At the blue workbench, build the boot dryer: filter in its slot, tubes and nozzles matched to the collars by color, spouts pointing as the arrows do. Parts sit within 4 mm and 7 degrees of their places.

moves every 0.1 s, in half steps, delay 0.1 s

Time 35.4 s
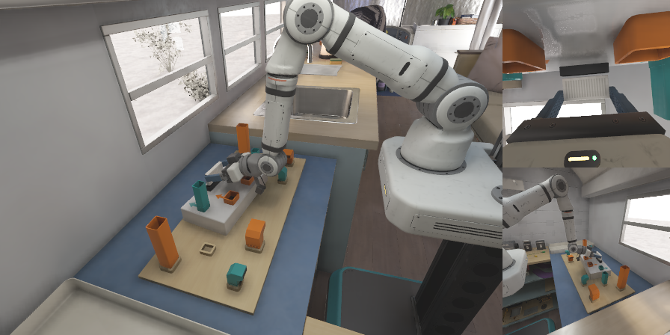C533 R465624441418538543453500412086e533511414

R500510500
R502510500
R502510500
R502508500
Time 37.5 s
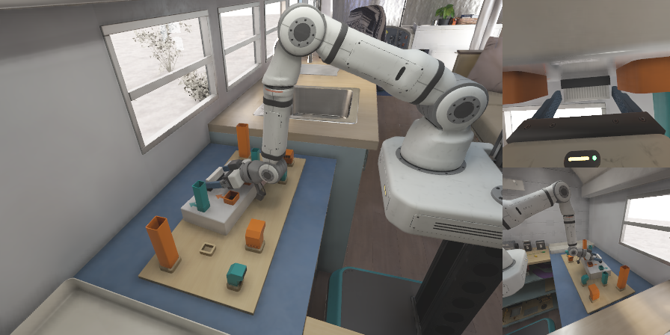C533 R465630441418537543453499412101e530517414

hold
hold
hold
R504486499
R512474499500500498500
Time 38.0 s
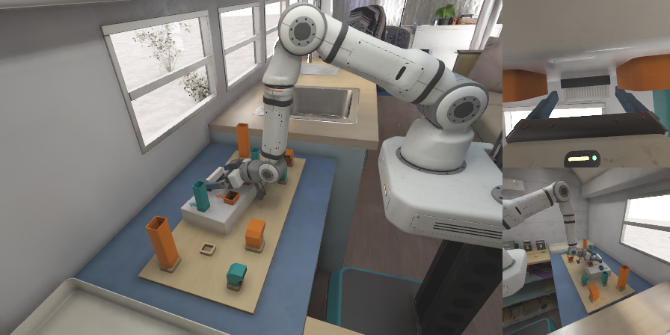C533 R465630441418537543453499412110e530516414

R536468504499498494500
R558472514496498491500
R577484524493496487500
R589494529492494483500
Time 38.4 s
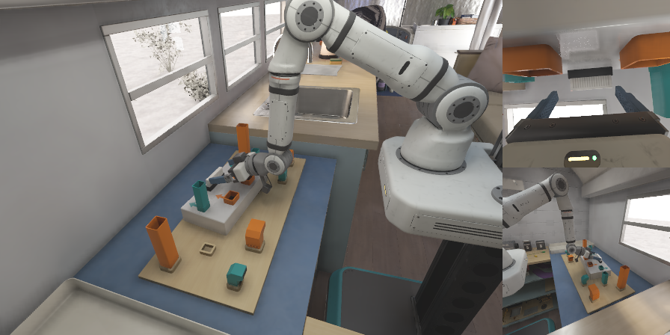C533 R471624442419541542454499411110e535508416

R596502534489492480500
R598506535489492480460
R596510536491494479460
R596516536491494479460
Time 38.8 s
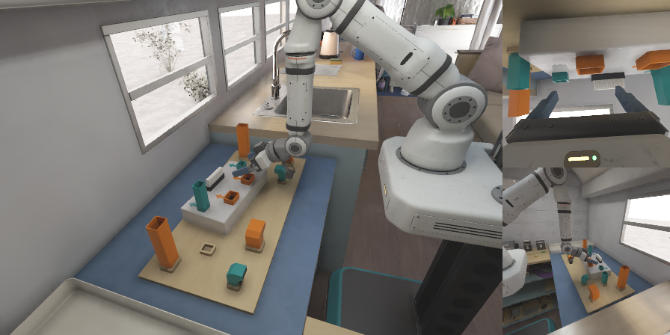C533 R490624449423554534459499409110e542500427

R594518536491494479460
R594522536491492479500
R583524533494494481500
R570526527495496485500
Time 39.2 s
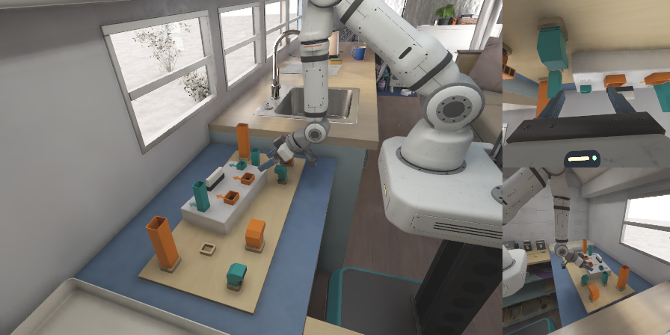C533 R510628456430566527463499407078e551496440

R549524518496498491500
R529520510499498496500
R511512504
R502506502
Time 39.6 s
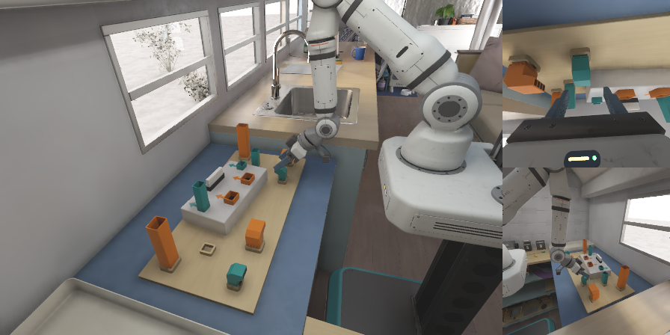C533 R521633460435572524465499406065e554497449

hold
hold
R502512502
R502524502
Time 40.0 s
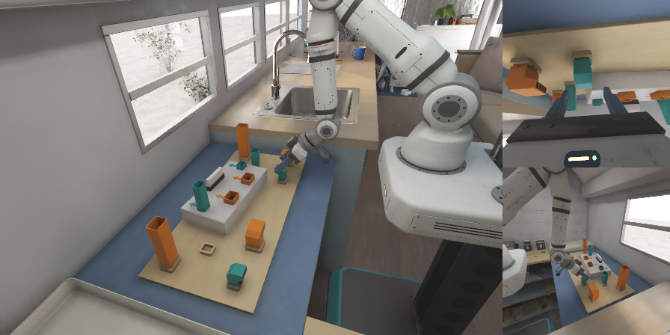C533 R521633461435572524465500406065e554498450

R505534503500502498500
R505536503
R504534501
R502530500500500500484
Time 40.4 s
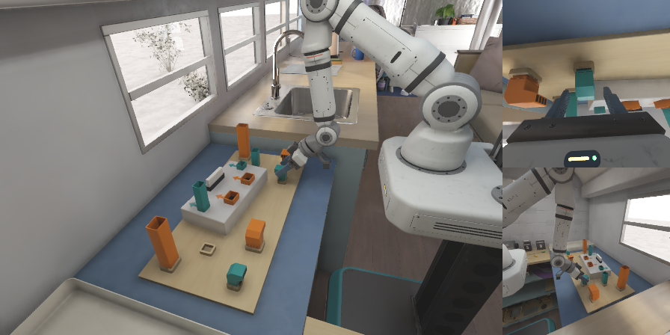C533 R522640461436573524465500406065e550504453

R502522500
R502516500
hold
hold
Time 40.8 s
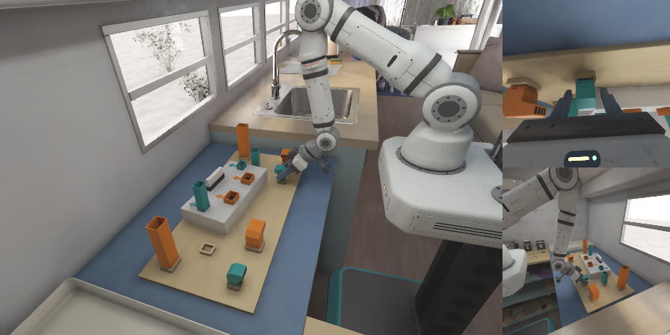C533 R522645461436572524465500406050e548510455

hold
R500500500500500500480
hold
hold
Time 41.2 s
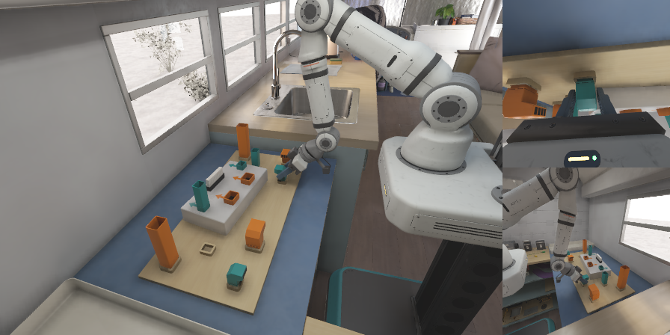C533 R522645461436572524465500406035e547510455

hold
hold
R502500500500500500494
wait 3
R500484500
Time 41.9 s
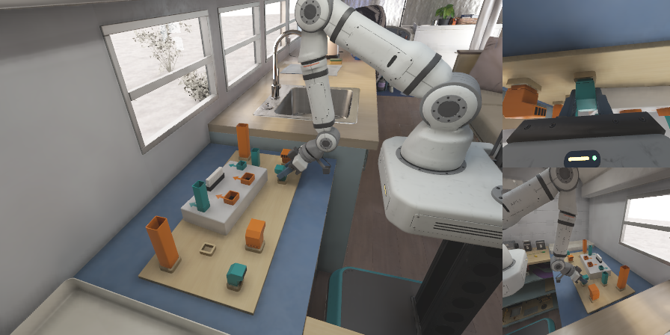C533 R523645461435572524465500406032e547511455

R498466498
R490446492
R480434484
R463426471500502500500
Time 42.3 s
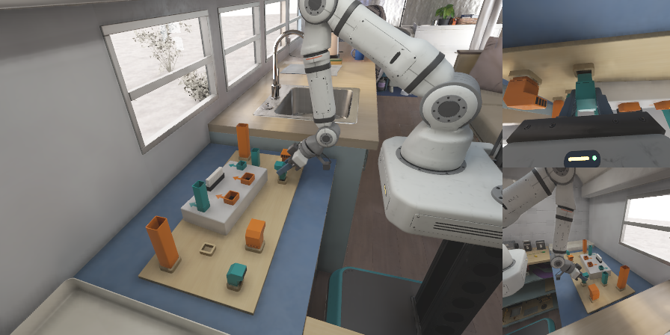C533 R522639461436572524465500406032e550504452

R446426461500504500500
R434432451500504500500
R429438448500504500500
R427444447500504500500
